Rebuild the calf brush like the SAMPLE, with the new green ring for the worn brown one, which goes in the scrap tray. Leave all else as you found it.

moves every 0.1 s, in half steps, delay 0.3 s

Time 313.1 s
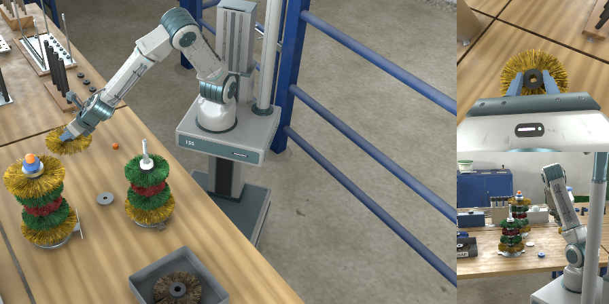C541 R376759570435571527538500592042e476659576

R549424428500494500500
R549424428500494500500
R549426428500494500500
R551426429500494500500
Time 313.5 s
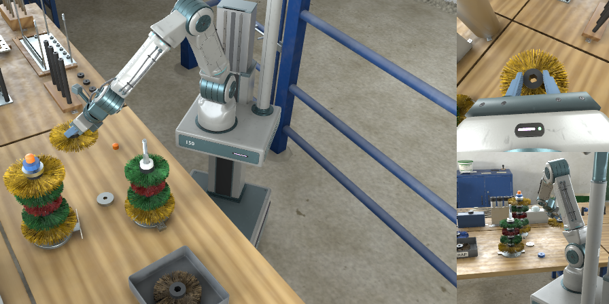C541 R387743555434571524534500594042e485653583

R549426428500494500500
R549426428500494500500
R551426429500492500500
R553426431500492500500
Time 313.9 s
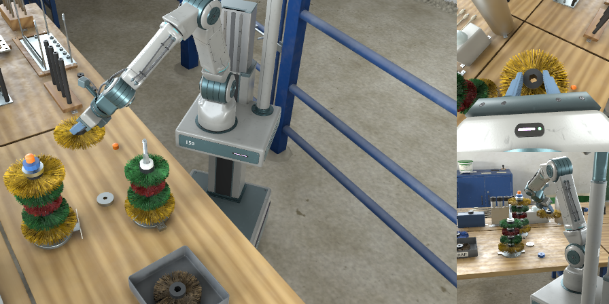C541 R397727540433571521530500595042e490650587

R560428434500494500500
R568432436502494501500
R576438443501494503500
R584444450499492502500
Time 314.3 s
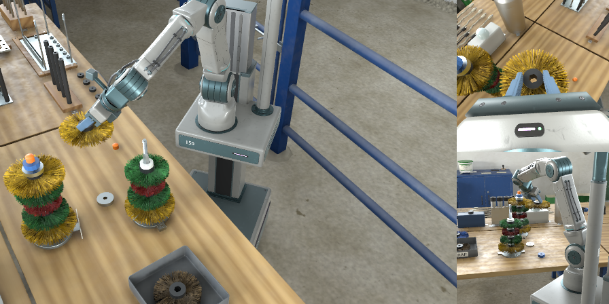C541 R408711525432571518525500597042e494649587

R592450459500492500500
R600456466500494500500
R603462471500494500500
R597478476500494500500
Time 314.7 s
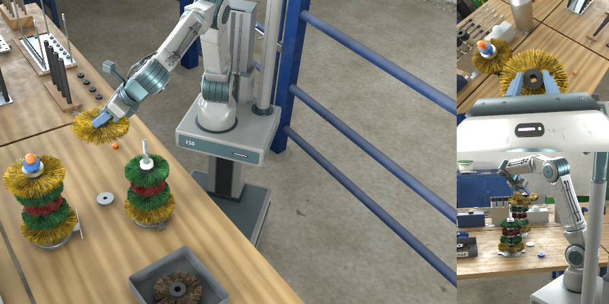C541 R424698513431571515521500598042e498650585

R577506484500496500500
R552532490500498500500
R525544496
R507542498
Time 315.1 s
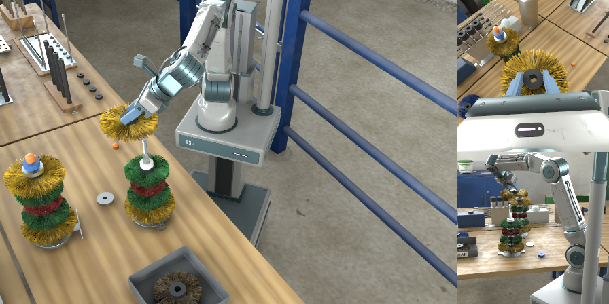C541 R445690506430571511516500599042e503649586

R500532500
R500522500
hold
hold
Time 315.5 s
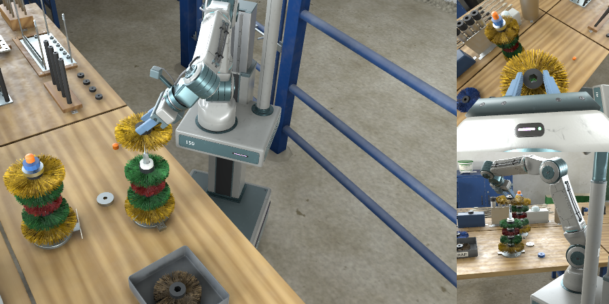C541 R452698505430571510515500599042e505649585

hold
R497516501
R498534499
R500542500
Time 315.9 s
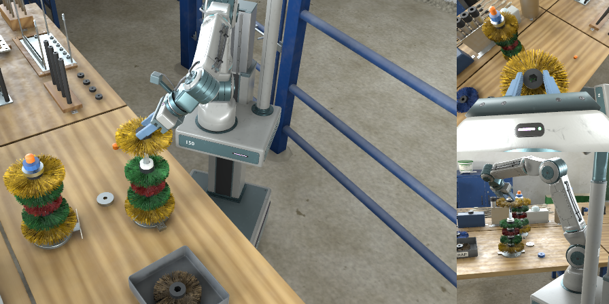C541 R452701505430571510515500599042e505650585

R502542501
R502544501
R500544500
R500542500
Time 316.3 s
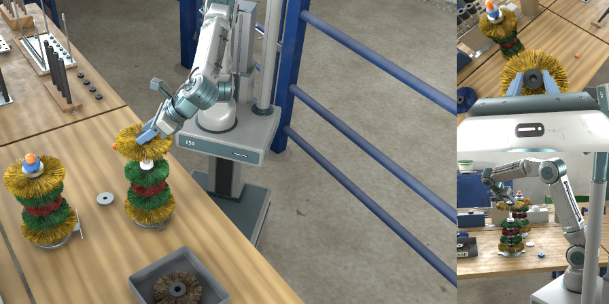C541 R452707505430571510515500599042e505650584

R500538500
R499532502
R500524500
hold
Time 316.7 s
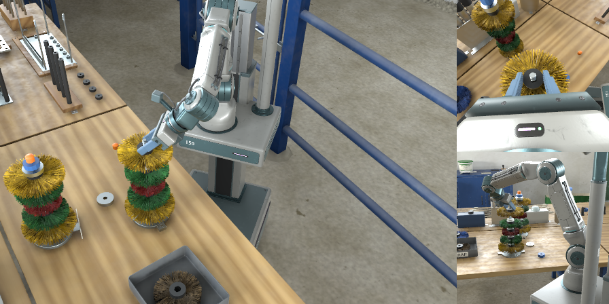C541 R452716505430571510515500599042e505651582

R500504500
hold
hold
R500500500
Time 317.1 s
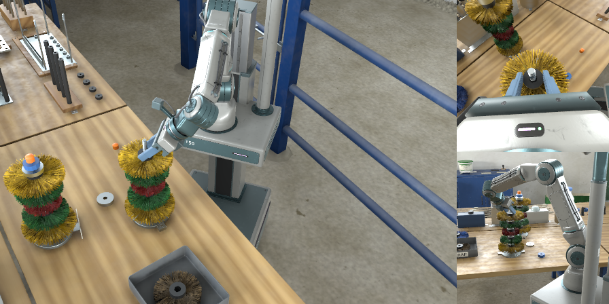C541 R452721505430571510515500599042e505651581

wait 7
R500500500500500500529
hold
hold
hold
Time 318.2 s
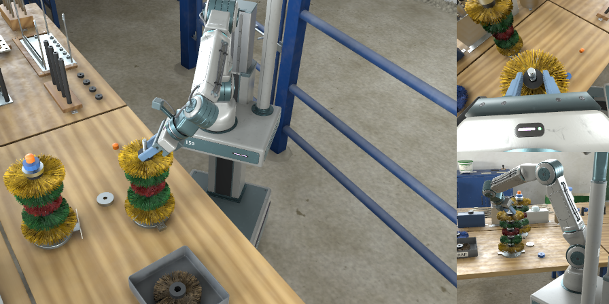C541 R452721505430571510515500599042e505651581

R500494500
R498470499
R498440499
R498414499
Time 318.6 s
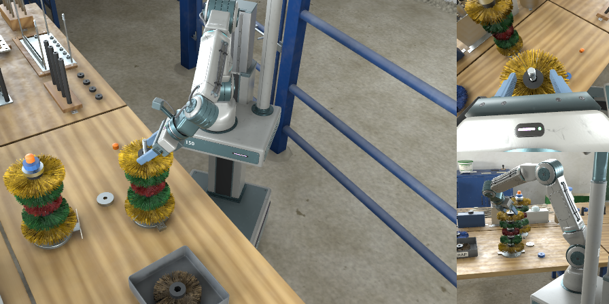C541 R452721505430571510515500599071e505651581

R496404499
R478422497499498496500
R456452494499496489500
R427490490498496482500
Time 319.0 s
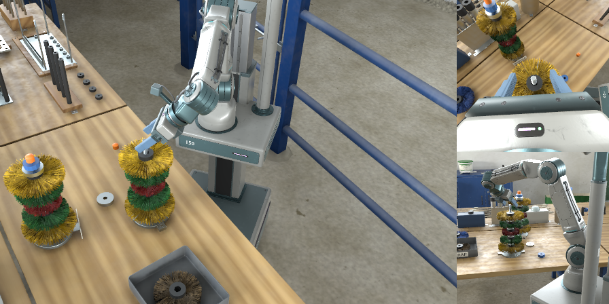C541 R452707505430571510515500599071e504650584

R409518488497494478500
R399534487498492476500
R403540488498492476500
R411552495496492473500
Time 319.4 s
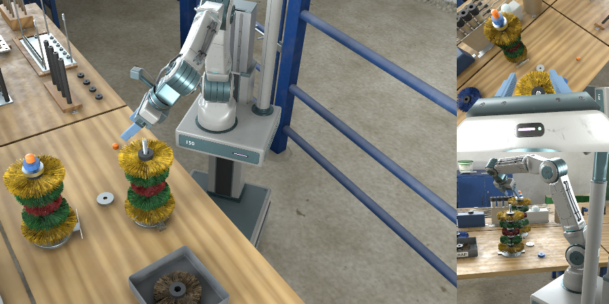C541 R441699503437577508512500599071e501650584

R421566503497492472500
R439582511498492470500
R458594518498492470500
R480600527499492472500
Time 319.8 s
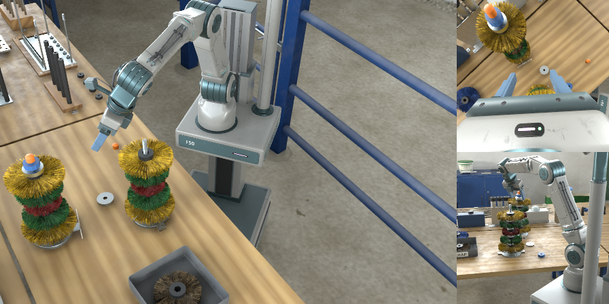C541 R421709502452588503506500600071e491654579

R493602534500492475500
R503604535500494475500
R506604534500494475500
R508604534500492475500
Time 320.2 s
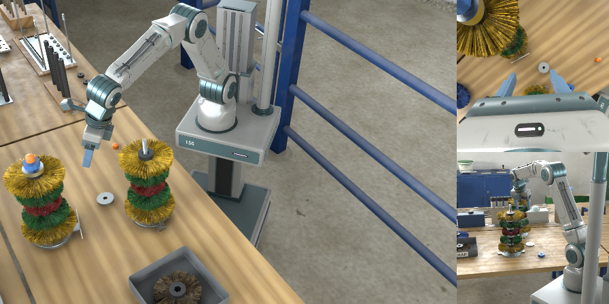C541 R414729506471596500500500600071e480657577

R508604534500492475500
R507604530501494477500
R504600525501496484500
R504586512501498490500e473528478
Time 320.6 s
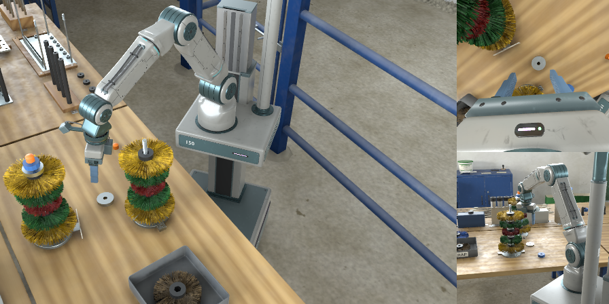C541 R415751513489599500495500600071e473659577

R503564505
R500534500
hold
hold
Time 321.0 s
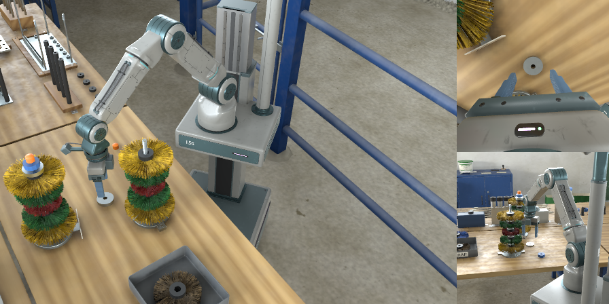C541 R415771517500600500492500600071e465665574

hold
R500524500
R501546503
R501552503
R500538500
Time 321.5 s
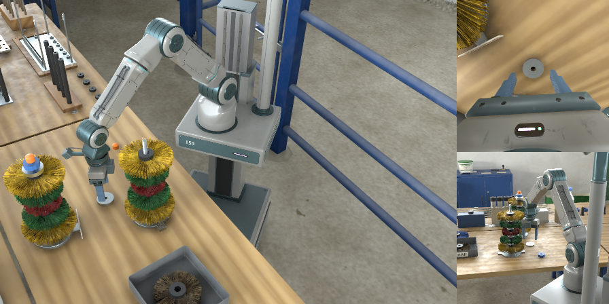C541 R415774517500600500492500600071e464667572

R500520500
hold
hold
hold
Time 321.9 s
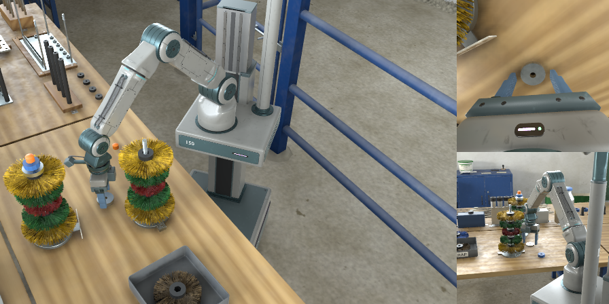C541 R415783517500600500492500600071e461670570

R500500500500500500460
R500500500500500500460
R500500500500500500460
R500500500500500500490
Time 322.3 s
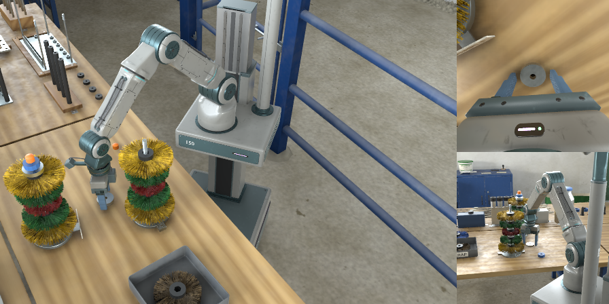C541 R416784517500600500492500600070e461671569

R500494500500500500490
R500468500500500500490
R500436500
R500408500
R501392498
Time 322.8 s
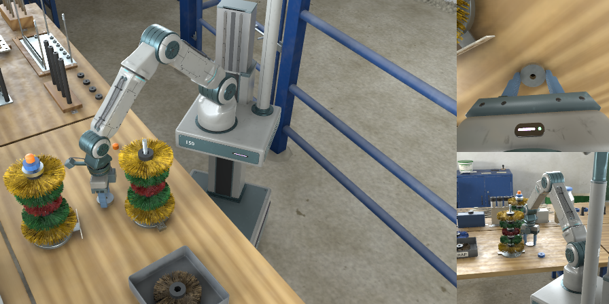C541 R416783517500600500492500600052e461671569

R503386497500498500500
R507384498500496500500
R508386496500494500500
R508386496
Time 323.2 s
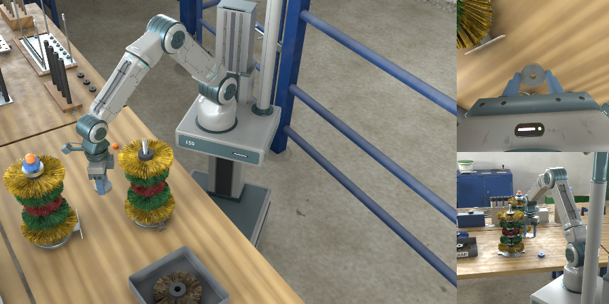C541 R416766517500600500492500600052e465664575

R512388496501496498500
R519388494501494498500
R529392489500494500500
R541396484500494500500
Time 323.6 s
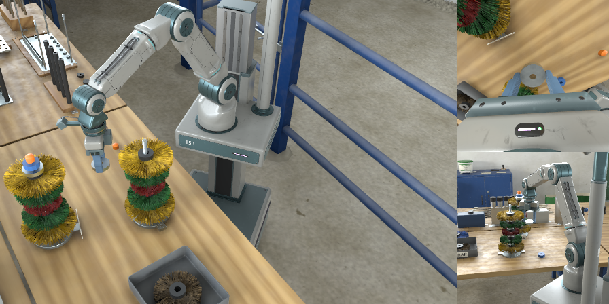C541 R417742517500600500489500599052e471658582

R557406481
R569414477500496500500
R580424474500494500500
R586432470500494500500
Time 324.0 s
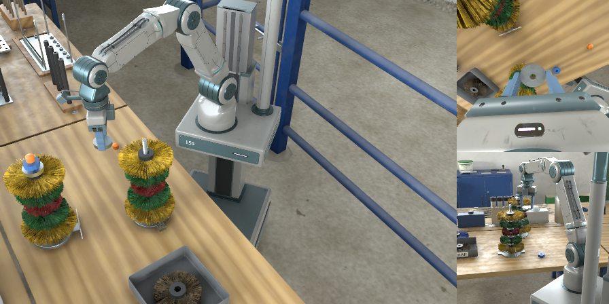C541 R423719515500600500485500599052e476655585

R589444469500496500500
R584458471500496500500
R564492479
R540528488501498498500
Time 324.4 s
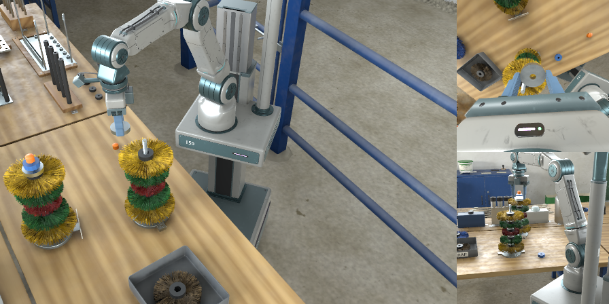C541 R439702509500600500482500598052e482652586

R516546495
R505544497
R502534501e508498501
R499526502
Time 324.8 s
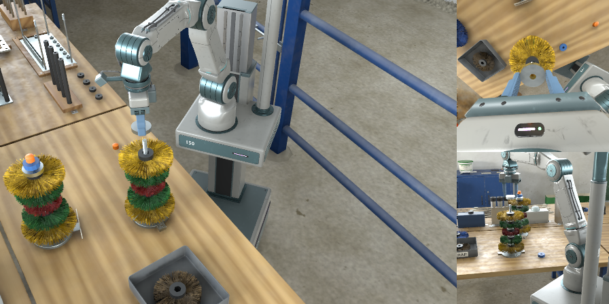C541 R453700505500600500480500598052e486652585

R500514500
hold
hold
hold
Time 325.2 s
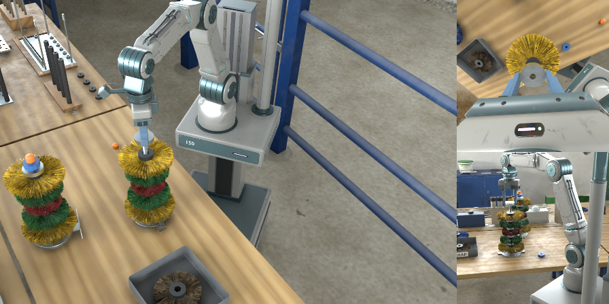C541 R454707504500600500480500598052e487651585

R499520502
R499540502
R500546500
R500538500
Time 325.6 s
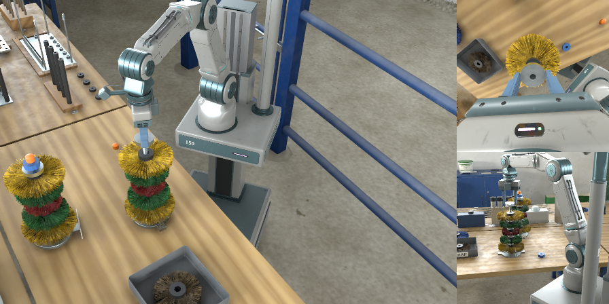C541 R454708504500600500480500598052e487651585

R500530500
R500520500
R500510500
hold
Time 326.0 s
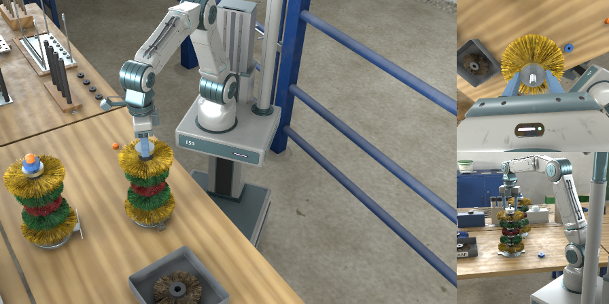C541 R454717504500600500480500598052e487651585

hold
R500502500500500500518
hold
hold
hold
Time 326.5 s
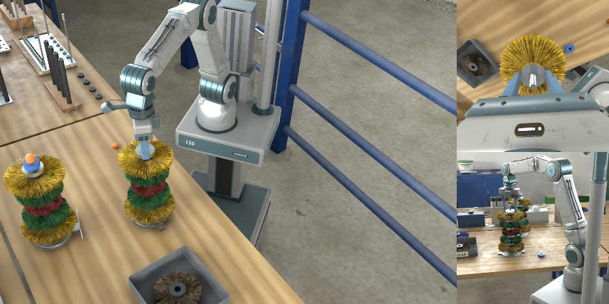C541 R454719504500600500480500598052e487651585

R500482500
R500454500
R499426502
R497408503
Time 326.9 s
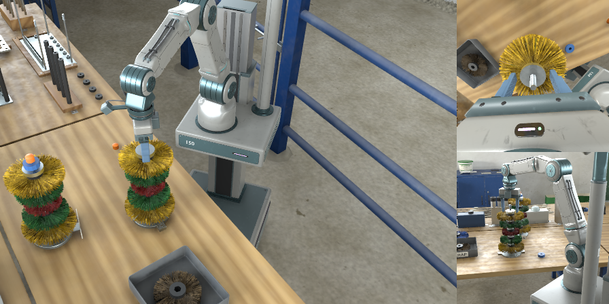C541 R454719504500600500480500598070e487652585

R488424517
R473464537
R459506560500502500500
R447532575500504500500
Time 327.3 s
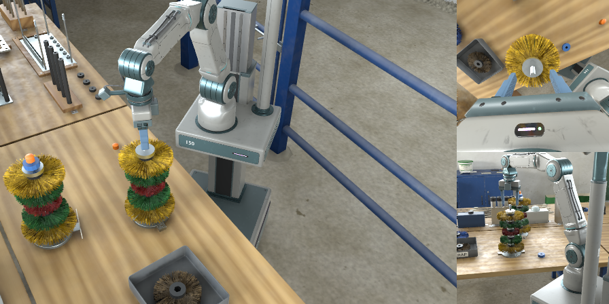C541 R454706505500600500480500598070e487651586

R445548583500504500500
R444552585500504500500
R449558582500504500500
R457568578500504500500
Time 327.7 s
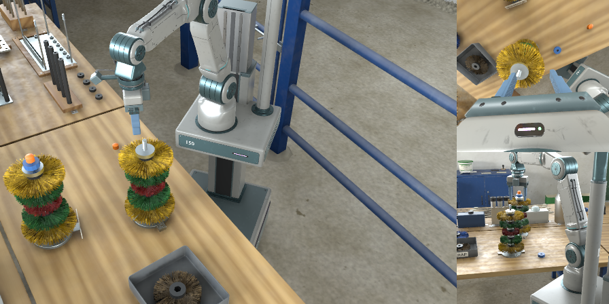C541 R446704516500600500481500598070e488648593

R470580570502504501500
R484592560502504501500
R501598547500504500500
R516604535500504500500
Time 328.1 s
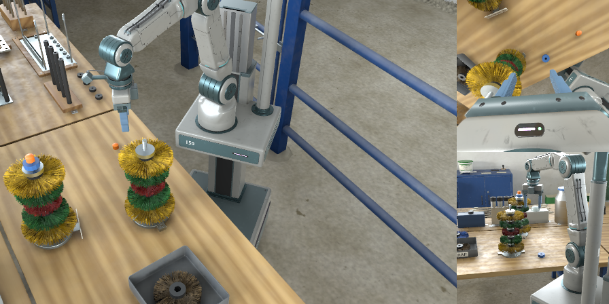C541 R435717533500600500484500599070e489646601

R525606525499504502500
R532606519499504502500
R534604518500504500500
R534606518
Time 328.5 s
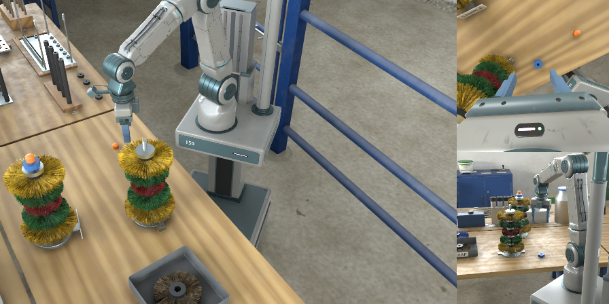C541 R435737544501600500487500599070e489646603

R531598515500502500500
R525578513500504500500
R516550508
R507524504
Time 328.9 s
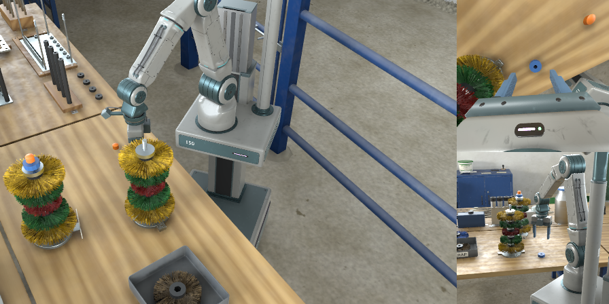C541 R441760547500600500489500599070e486647599

hold
hold
hold
hold
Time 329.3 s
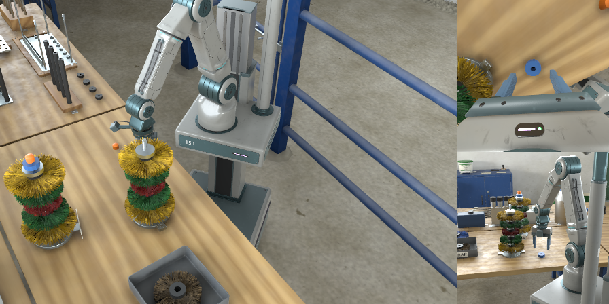C541 R445772549500600500491500600070e483649595

R500528500
R500554500
R500558500
R500542500
R501522503
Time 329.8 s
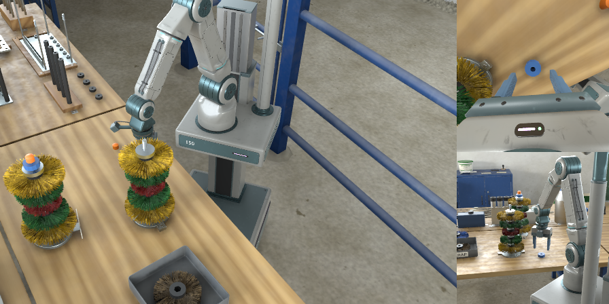C541 R445774549500600500491500600070e482649594

R500508500
hold
hold
R500500500500500500460
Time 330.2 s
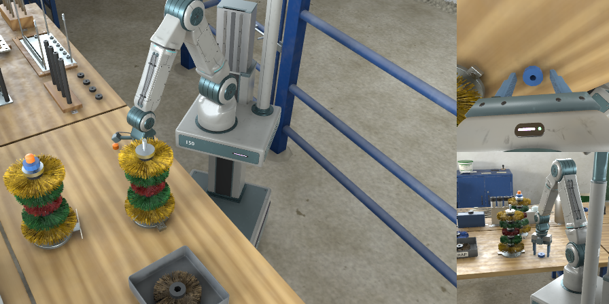C541 R445783549500600500491500600070e477653588

R500500500500500500460
R500500500500500500460
R500500500500500500460
hold
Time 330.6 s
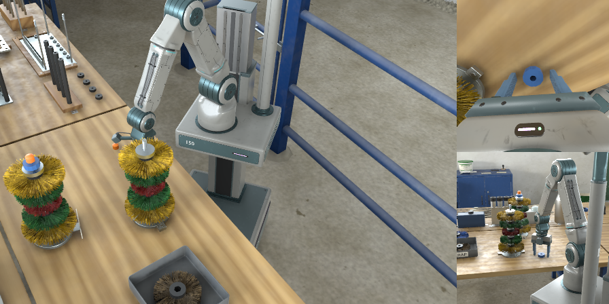C541 R445784549500600500491500600065e477653588

hold
R500484500
R500456500
R501426498500496500500
R499406496500492500500
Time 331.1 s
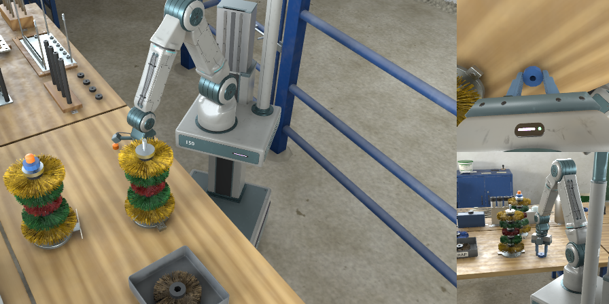C541 R445783549500600500491500600040e477653588

R500396494500490500500
R501392492500486500500
R501392492500484500500
R501392492500484500500
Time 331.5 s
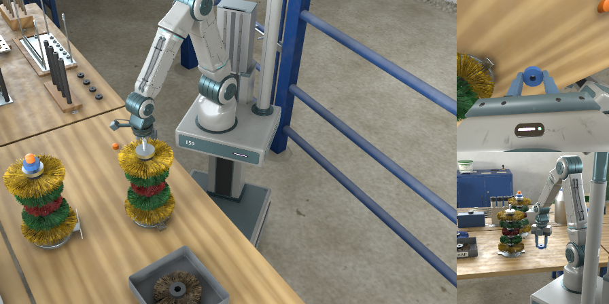C541 R445767548500600500487500599040e484648596

R501392490501484498500
R502394488501484498500
R503396480502484501500
R506398470500482500500
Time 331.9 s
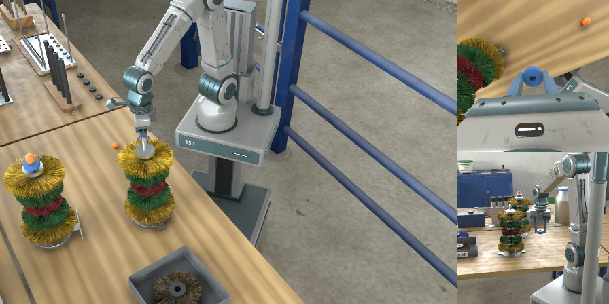C541 R445744547500600500476500597040e493644607

R508404456500482500500
R510410444500482500500
R512420432500482500500
R516430421501482498500
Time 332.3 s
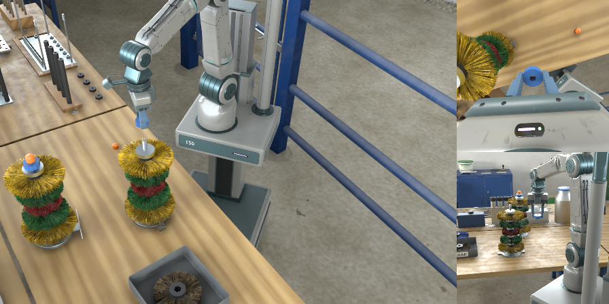C541 R446722542500600500464500593040e497644611

R517440411500482500500
R517446406500484500500
R518454409500484500500
R517464413498484499500
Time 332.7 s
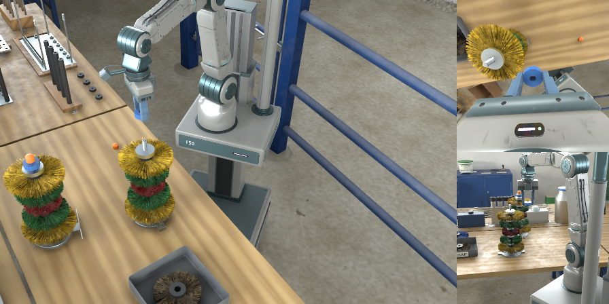C541 R449705527500600500452500588040e494645605

R513490429498488499500
R509526454500494500500
R505546479500496500500
R503546492
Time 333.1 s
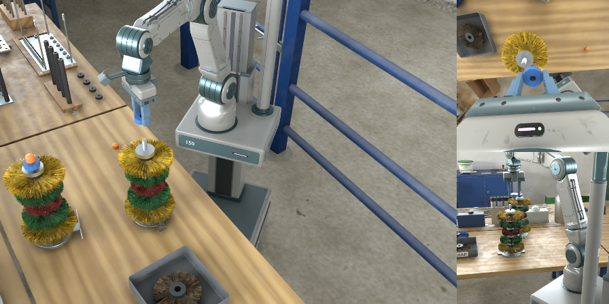C541 R453696509500600500442500582040e487649590

R500536500
R499528502
R499518502
R500508500
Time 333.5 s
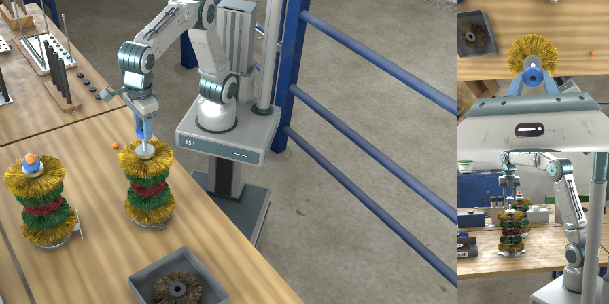C541 R454704504500600500440500580040e486651586

hold
hold
R500516500
R500532500
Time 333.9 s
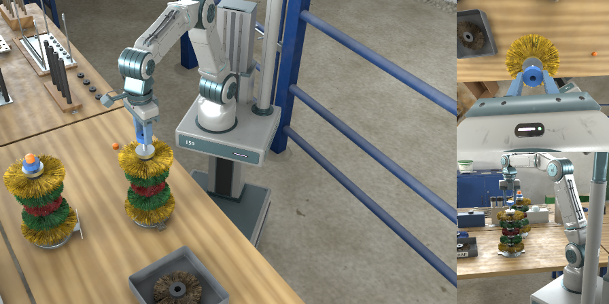C541 R454708505500600500440500580040e486651586

R500534500
R500524500500508500500
R499512502500548500500
R498504499499592502500
